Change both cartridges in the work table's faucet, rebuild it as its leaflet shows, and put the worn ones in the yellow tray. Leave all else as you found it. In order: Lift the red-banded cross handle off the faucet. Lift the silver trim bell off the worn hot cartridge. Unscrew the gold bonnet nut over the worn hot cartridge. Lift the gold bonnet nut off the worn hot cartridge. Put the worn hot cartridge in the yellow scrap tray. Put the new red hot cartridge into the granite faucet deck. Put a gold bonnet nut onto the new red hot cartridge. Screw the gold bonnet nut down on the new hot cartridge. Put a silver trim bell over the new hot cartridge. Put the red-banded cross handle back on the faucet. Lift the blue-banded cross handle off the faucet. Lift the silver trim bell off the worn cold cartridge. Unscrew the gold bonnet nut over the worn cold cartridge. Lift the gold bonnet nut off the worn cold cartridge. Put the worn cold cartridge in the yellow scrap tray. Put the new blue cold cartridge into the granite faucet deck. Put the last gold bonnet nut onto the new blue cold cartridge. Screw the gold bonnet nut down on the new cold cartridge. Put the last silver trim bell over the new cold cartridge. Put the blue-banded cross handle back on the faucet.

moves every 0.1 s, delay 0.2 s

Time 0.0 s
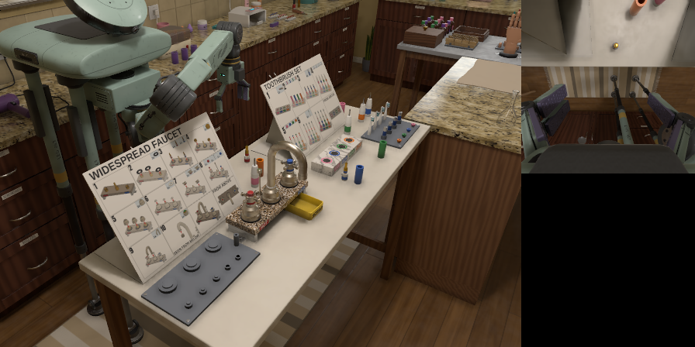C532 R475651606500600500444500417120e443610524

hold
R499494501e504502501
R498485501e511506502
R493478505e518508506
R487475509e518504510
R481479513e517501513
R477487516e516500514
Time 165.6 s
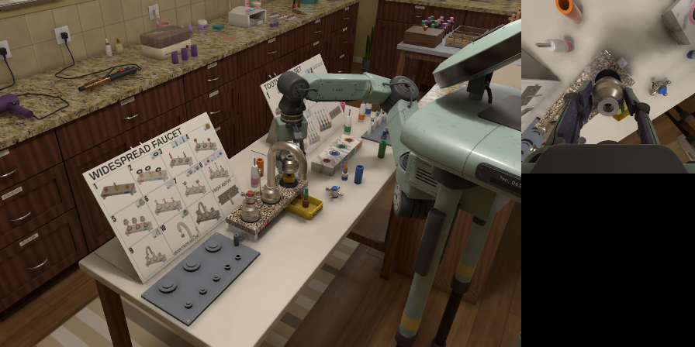C532 R522666539500600500598500518051e604626569

R507490526500503500500
R509497535500504500500
R511505540500504500500
R511513538500504500500e518509502
R510521534501505499500e516511503
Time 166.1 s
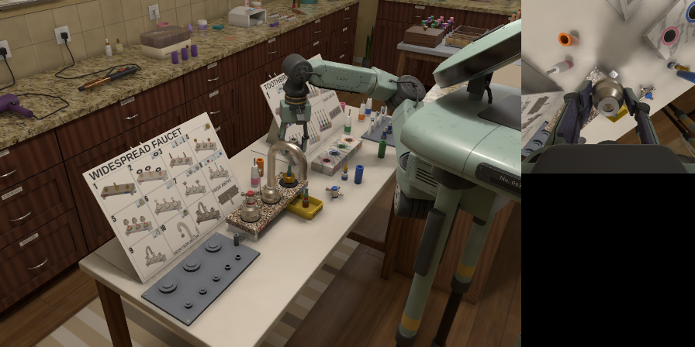C532 R526662554499600499599501512051e611628570

R508529528501505500500e514516504
R506537521500505500500
R504541514500505500500
R502540507501503500500
R501537503501502500500
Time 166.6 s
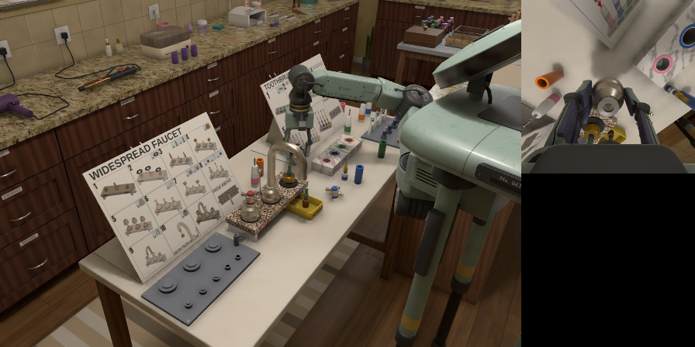C532 R530679568500600499600500503051e618637572

R500530501
R500521500
R500512499
R500505499
R500501500
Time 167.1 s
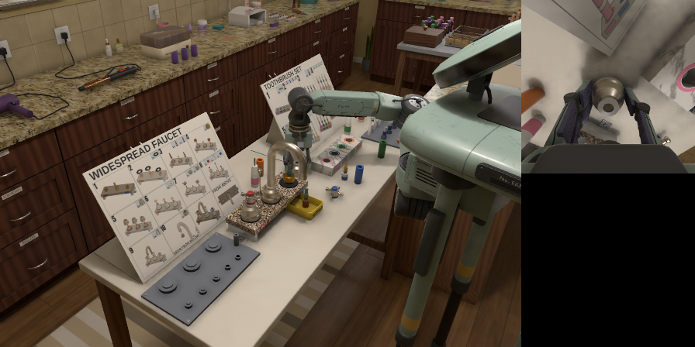C532 R530694569500600500600500501051e620644573

hold
hold
R500500500500500500516
hold
hold
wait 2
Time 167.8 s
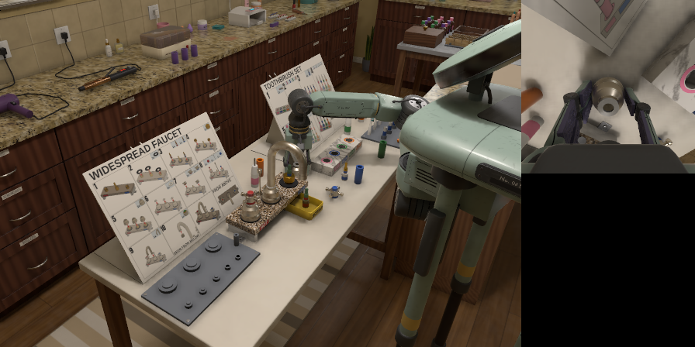C532 R530694569500600500600500501058e620644573

hold
R500496500
R500487500
R500477500500501500500
R500471500500504500500
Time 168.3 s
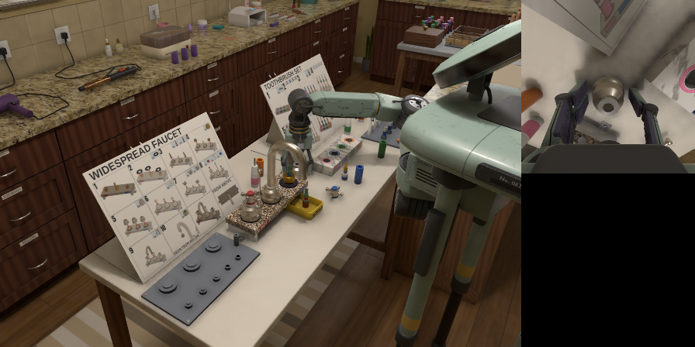C532 R530693569500600500600500501068e620644573

R500469500500511500500
R500470499500526500500
R499473498500538500500
R499474496500543500500
R499477494499545500500
